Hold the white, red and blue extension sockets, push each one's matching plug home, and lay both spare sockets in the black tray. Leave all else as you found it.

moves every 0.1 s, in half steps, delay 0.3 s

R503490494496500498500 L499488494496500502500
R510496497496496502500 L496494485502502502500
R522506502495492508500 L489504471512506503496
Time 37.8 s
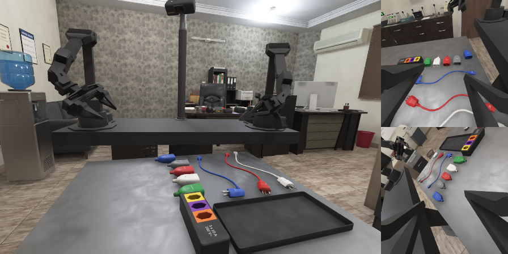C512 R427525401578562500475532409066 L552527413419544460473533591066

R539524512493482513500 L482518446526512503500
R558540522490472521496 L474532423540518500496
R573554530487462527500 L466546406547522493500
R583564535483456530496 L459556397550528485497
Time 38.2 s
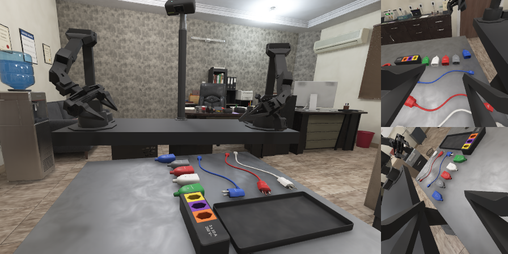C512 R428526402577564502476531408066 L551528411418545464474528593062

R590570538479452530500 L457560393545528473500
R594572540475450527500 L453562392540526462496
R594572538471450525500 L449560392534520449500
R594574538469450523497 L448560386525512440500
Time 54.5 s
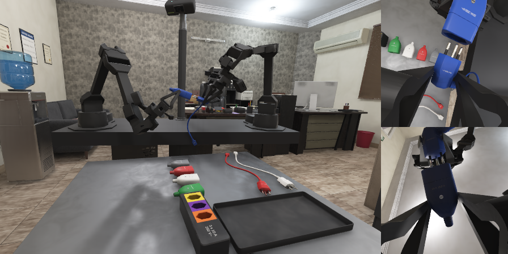C512 R488502420570430511488504599042 L507509416442581496472484594034

L462468502
L470468501
L476470499
R504484504 L478470500497502506500
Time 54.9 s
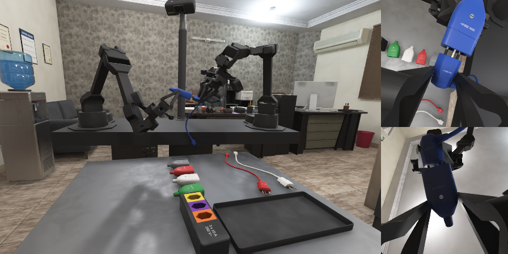C512 R488502420570430511488504599042 L502509415441581497472483595034

R507486511496498498500 L473468507495504508500
R510490517496496498500 L470464513495506508500
R512490517 L470464515
hold
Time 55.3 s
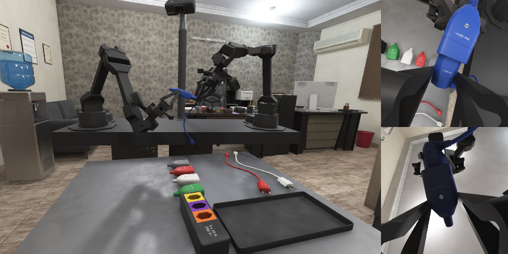C512 R488502419570430511488504599042 L500508415441581497472483595034

L470464515495504510500
hold
hold
hold
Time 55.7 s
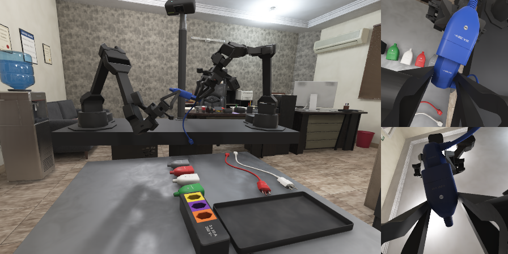C512 R488502419570430511488504599042 L499507415441581498473483595034

hold
hold
hold
R516492520498496500500 L461454526493506511500
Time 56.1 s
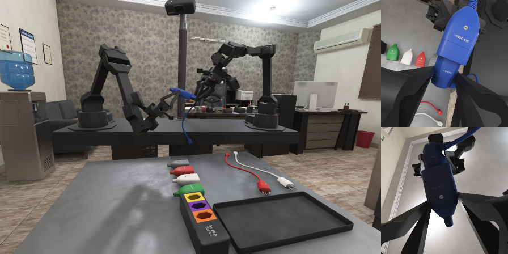C512 R488502419570430511488504599042 L499507415441581498473483595034

R520496522498496502500 L452444537493510513500
R525500527498494504500 L443436546490512515500
R529504531499494506500 L431428557492514519500
R534510538499492508500 L418420570492518521500
R536516540499492508500 L409414581491520525500
R540520543501490510500 L400406590491522527500
